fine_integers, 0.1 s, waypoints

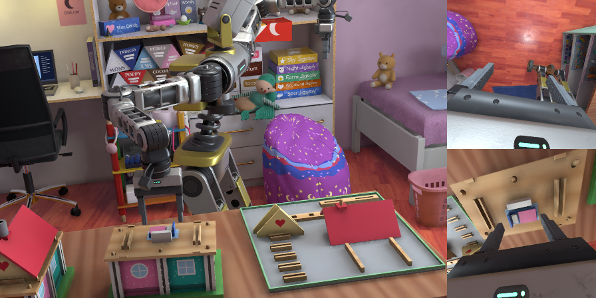R 52 -678 982, 0 0 -100, -96 -28 0, 76. L 362 420 1151, 0 0 -100, 0 -100 0, 110. Base. Camera 518 -1765 1608, -25 90 -36, 97 24 -6
5197,-67757,98158,-25156,18773,62,7618,36242,42009,115123,-31413,-7,-5,11000,0,0,0

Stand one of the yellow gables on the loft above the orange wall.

6737,-66208,100200,-26047,17518,59,3618,36276,42019,115117,-31416,-6,-3,11000,-1,-2,0
